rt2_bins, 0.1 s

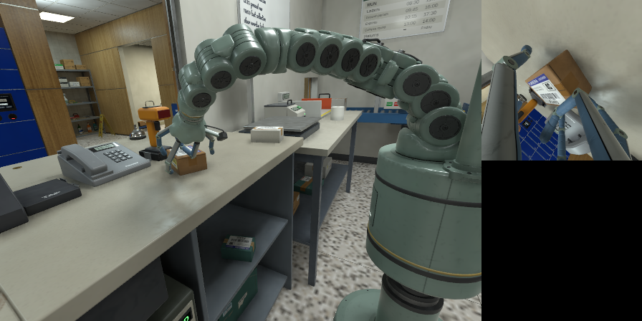R 660 300 958, 61 -31 -73, 44 90 0, 129, tips 0 -101 191, -38 12 116, 33 45 192, -33 45 192, -95 -31 192. Camera 135 767 1167, 52 -79 -32, -84 -53 -6

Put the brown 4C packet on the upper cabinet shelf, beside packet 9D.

0 128 128 128 128 128 128 82 128 132 129 128 128 128 125 124 127 130 126 128 128 128 128
